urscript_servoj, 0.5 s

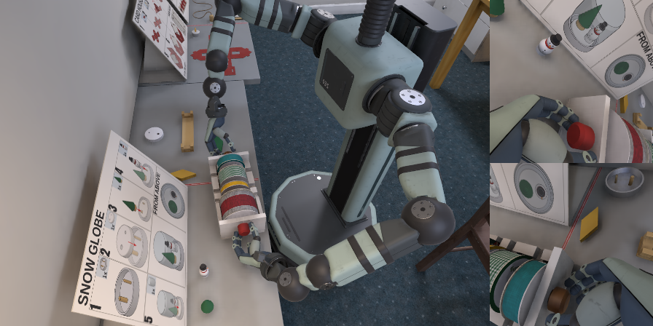R joints 109 33 60 107 32 -9 27, 466 -1 66, -36 78 -52, 72 -12 -68, 39, tips 13 14 105, 18 66 106, 3 65 106, -11 59 102. L joints 95 66 55 81 7 -54 16, 506 264 61, -17 -99 1, -63 12 77, 39, tips 13 -14 104, 19 -66 105, 5 -64 105, -9 -35 50. Torso joints 653. Base. Camera 653 647 839, -23 -59 -77, -93 36 0
servoj([1.9026, 0.5739, 1.0440, 1.8670, 0.5499, -0.1653, 0.4698]) # right
rq_move(132) # right
set_thumb([0.013, 0.014, 0.105]) # right
set_index([0.018, 0.066, 0.106]) # right
set_middle([0.003, 0.065, 0.106]) # right
set_ring([-0.011, 0.059, 0.102]) # right
servoj([1.6518, 1.1517, 0.9515, 1.4105, 0.1237, -0.9351, 0.2759]) # left
rq_move(132) # left
set_thumb([0.013, -0.014, 0.104]) # left
set_index([0.019, -0.066, 0.105]) # left
set_middle([0.005, -0.064, 0.105]) # left
set_ring([-0.009, -0.035, 0.050]) # left
set_torso([0.653])
set_base([0.000, 0.000, 0.0000])

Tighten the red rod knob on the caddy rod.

servoj([1.8998, 0.5884, 0.9432, 2.2249, 0.3566, 0.7165, 0.1453]) # right
rq_move(125) # right
set_thumb([0.012, 0.013, 0.105]) # right
set_middle([0.003, 0.067, 0.106]) # right
set_ring([-0.011, 0.065, 0.102]) # right
servoj([1.7939, 0.7899, 0.7117, 1.0623, 0.5652, -1.3731, 0.5836]) # left
rq_move(127) # left
set_thumb([0.013, -0.012, 0.104]) # left
set_index([0.020, -0.065, 0.105]) # left
set_middle([0.005, -0.066, 0.105]) # left
set_ring([-0.008, -0.034, 0.055]) # left
set_base([0.000, 0.000, 0.0001])
